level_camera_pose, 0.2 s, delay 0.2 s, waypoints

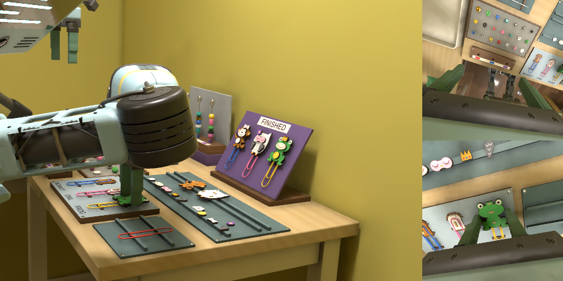R -142 327 1013, 1 100 1, 48 0 -88, 49. L -363 82 1339, 0 100 0, 57 0 -82, 110. Base. Camera 346, 1 20 98, 100 -5 0
R464582503501600501548500412049 L409521585500600500557500418110 B500500500

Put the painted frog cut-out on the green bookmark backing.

R464582503500600500548500412050
